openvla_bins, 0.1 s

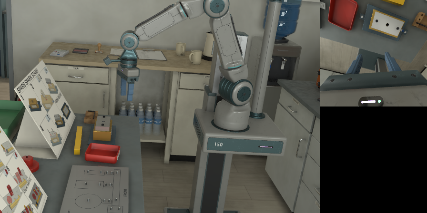R -136 -46 1667, -8 94 34, -44 -34 83, 59. Base. Camera 734, 9 -94 -34

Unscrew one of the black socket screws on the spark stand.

120 131 128 124 165 142 74 128 128 128
